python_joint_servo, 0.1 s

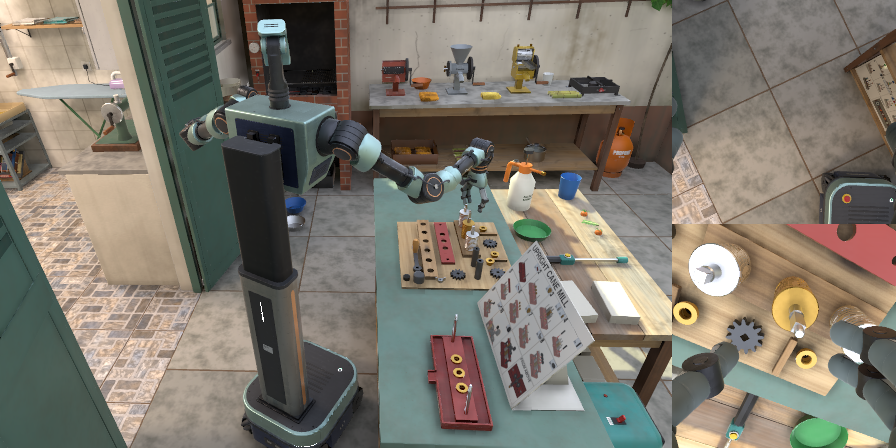R joints 34 37 66 31 -103 -71, 539 -524 185, 0 0 -100, 55 83 0, 57, tips 0 -38 146, 12 36 146, -12 36 146. L joints 13 62 102 -119 83 -79, 542 489 311, 44 0 -90, 0 -100 0, 126, tips 0 75 145, 12 -74 147, -12 -74 147. Torso joints 880. Base. Camera -1060 -905 1100, 71 46 -53, 52 -85 -4
right.servo_j([0.588, 0.644, 1.146, 0.539, -1.799, -1.242])
right.gripper.move(0.057)
right.move_thumb(0.000, -0.038, 0.146)
right.move_index(0.012, 0.036, 0.146)
right.move_middle(-0.012, 0.036, 0.146)
left.servo_j([0.234, 1.091, 1.783, -2.081, 1.448, -1.381])
left.gripper.move(0.126)
left.move_thumb(0.000, 0.075, 0.145)
left.move_index(0.012, -0.074, 0.147)
left.move_middle(-0.012, -0.074, 0.147)
torso.move(0.880)
base.move(0.000, 0.000, 0.000)

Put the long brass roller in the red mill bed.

right.servo_j([0.585, 0.613, 1.111, 0.511, -1.760, -1.253])
right.move_thumb(0.000, -0.037, 0.146)
right.move_middle(-0.012, 0.037, 0.146)
left.servo_j([0.240, 1.082, 1.777, -2.087, 1.454, -1.387])
